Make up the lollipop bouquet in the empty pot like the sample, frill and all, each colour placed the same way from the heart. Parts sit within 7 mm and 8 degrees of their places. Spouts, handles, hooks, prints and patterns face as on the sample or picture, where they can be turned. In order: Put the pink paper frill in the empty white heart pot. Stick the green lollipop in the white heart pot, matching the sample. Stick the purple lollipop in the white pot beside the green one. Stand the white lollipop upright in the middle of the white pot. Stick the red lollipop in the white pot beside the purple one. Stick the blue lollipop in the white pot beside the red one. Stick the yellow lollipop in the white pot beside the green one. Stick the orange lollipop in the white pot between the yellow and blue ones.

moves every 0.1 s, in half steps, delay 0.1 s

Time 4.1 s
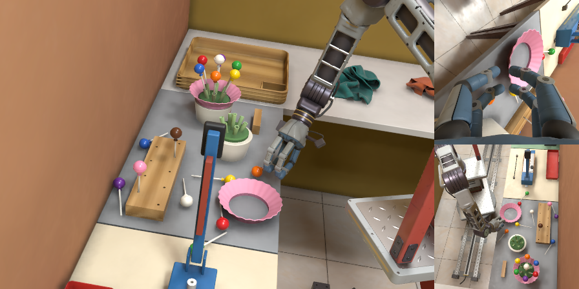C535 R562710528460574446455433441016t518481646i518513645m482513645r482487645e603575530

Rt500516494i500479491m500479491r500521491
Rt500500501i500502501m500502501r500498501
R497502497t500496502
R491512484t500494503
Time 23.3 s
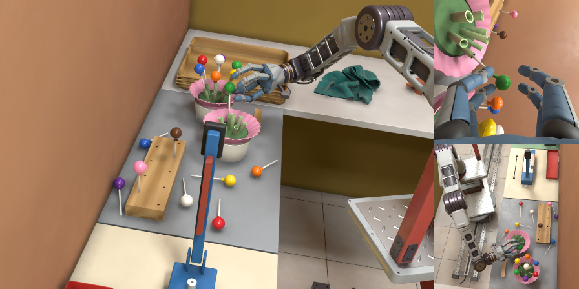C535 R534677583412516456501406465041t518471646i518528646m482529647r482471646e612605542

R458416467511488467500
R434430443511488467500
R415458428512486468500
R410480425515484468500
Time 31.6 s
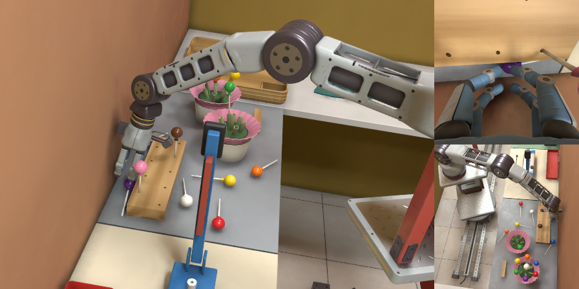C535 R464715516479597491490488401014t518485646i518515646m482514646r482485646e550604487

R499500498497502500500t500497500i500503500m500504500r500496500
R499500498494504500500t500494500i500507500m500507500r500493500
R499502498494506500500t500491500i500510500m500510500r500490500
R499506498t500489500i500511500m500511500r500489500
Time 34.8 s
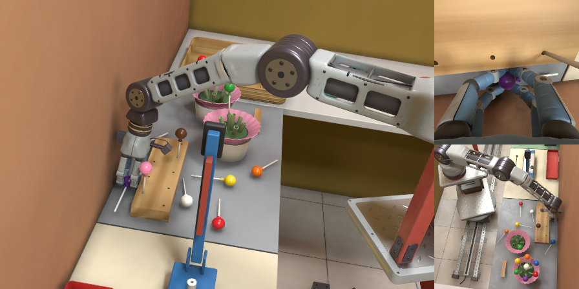C535 R466719515487599488487487402003t519492646i518511647m482512646r482488646e549611487

R512410526520496496500
R523412538530496492500
R530412546539496490500
R536420553540496488500
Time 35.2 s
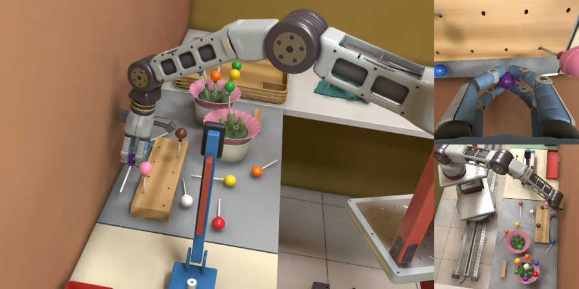C535 R469703520490600500489499401003t519492647i518511647m482512646r482488646e551595485

R540424555540494488500
R543428558540494488500
R543428558541494486500
R544430562541494486500
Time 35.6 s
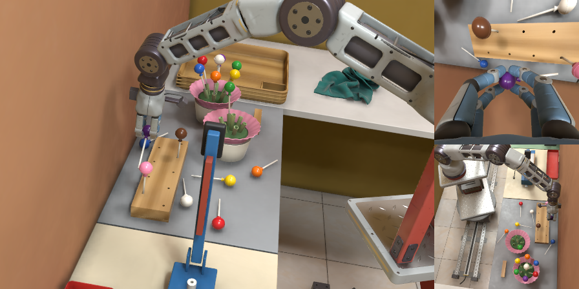C535 R477687532496596527494527404003t519492647i518511647m482512646r482488646e554580482

R544432562541494486500
R545434564541494486500
R547438563539494484500
R551438564539494484500
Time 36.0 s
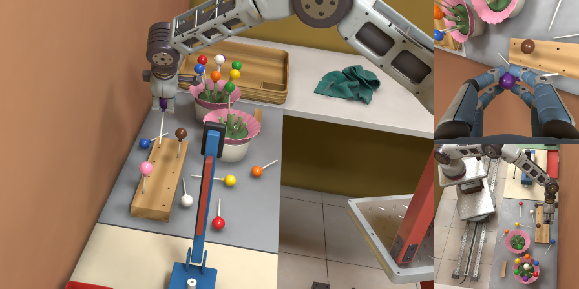C535 R485673545503585552502552415003t519492647i518511647m482512646r482488646e558570480

R552442566539494484500
R555446566539494484500
R561456566539494484500
R568470565539492484500
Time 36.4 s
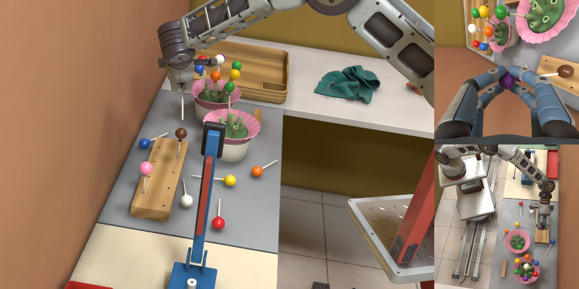C535 R497660561508565575513574434003t519492647i518511647m482512646r482488646e563563481

R569506554539492484500
R567542537536492484500
R551562519534494484500
R535556507529494488500
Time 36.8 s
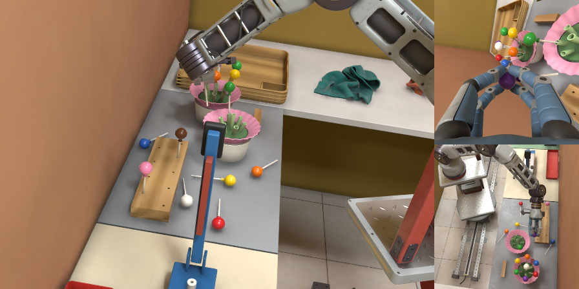C535 R509660571509546588523585453003t519492647i518511647m482512646r482488646e563564484

R514536498520496493500
R506516498
hold
hold
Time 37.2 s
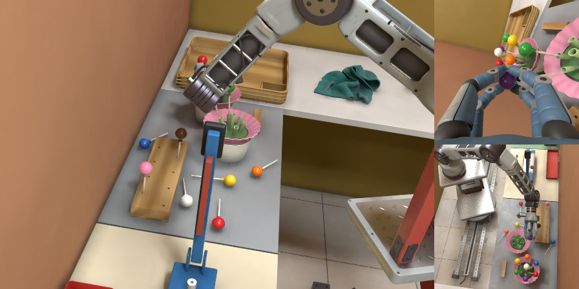C535 R514668572509532594529590467003t519492647i518511647m482512646r482488646e560572486

hold
R500502500
R503506500502500496500
R506510500502498493500
R506512500502498493500
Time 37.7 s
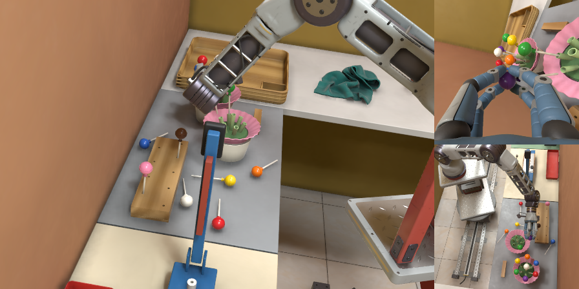C535 R514668572509532594530590467003t519492647i518511647m482512646r482488646e560572486

R504512499500498494500
R502510499
R503508497
R503508500i501490495m501492497r501508497
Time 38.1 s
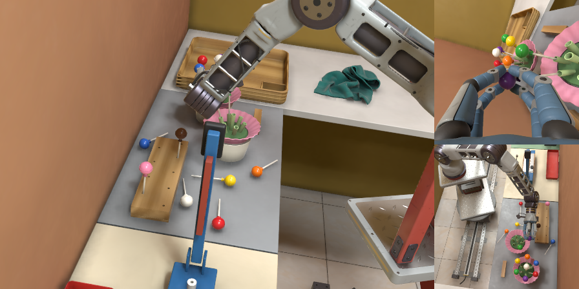C535 R515670572509531595534588468003t519492647i518511647m482512646r482488646e559574486

R503508500
R503510500
R504510499
R504512499
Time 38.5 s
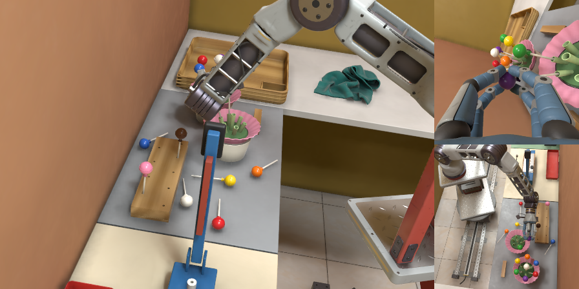C535 R516672571509531595534589468003t519492647i518511646m482512646r482488646e559575487

R504512499
R504512499
R504512499
R504512499
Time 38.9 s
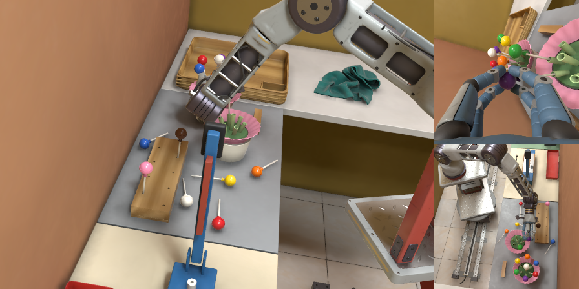C535 R516674571509531595534589468003t519492647i518511646m482512646r482488646e558576487

R504512499
R504512499
R504512499
R504512499
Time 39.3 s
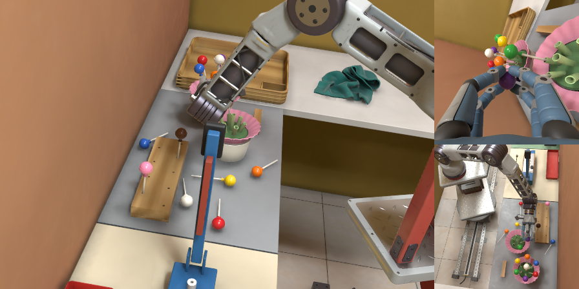C535 R517677571509531595534589468003t519492647i518511646m482512646r482488646e558578488

R504510499
R504510499
R503508497
R500500500t499507497i501491496m501492498r501508497
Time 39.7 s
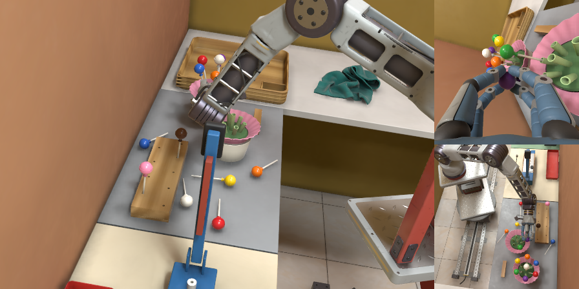C535 R518679571509531595534589468003t519492647i518511646m482512646r482488646e557579488

Ri501491497m501493498r501508497
Ri501491497m501493498r501509497
Ri501491496m501492497r501508496
Ri501491496m501492497r501508496
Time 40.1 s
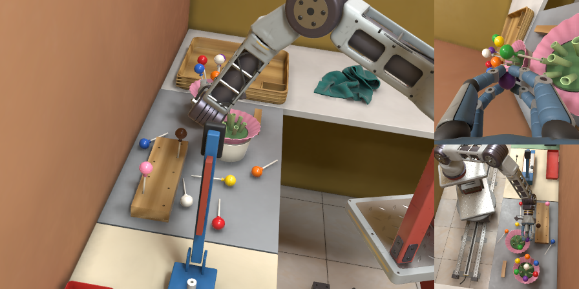C535 R518679571509531595534589468003t519492647i518511646m482512647r482488646e557579488

Ri501491496m501492497r501508496
Rt499506497i501492496m501493497r501507497
R499498498t500503499i501496499m501497499r501503499
Rt500499500i500500501m500500501r500500501
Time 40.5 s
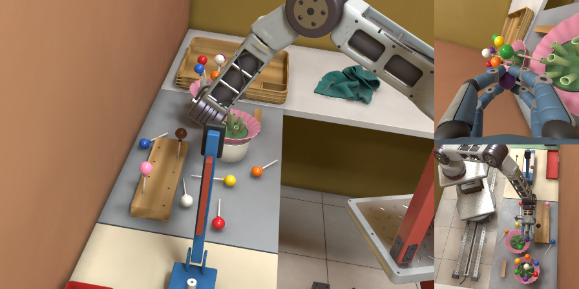C535 R518679571509531595534588468003t519492647i518511646m482512646r482488646e557579488

Ri500501500m500501500r500499500
R498498501t500499500
Rt500499500i500501499m500501499r500499499
Rt500498500i500502500m500502500r500498500
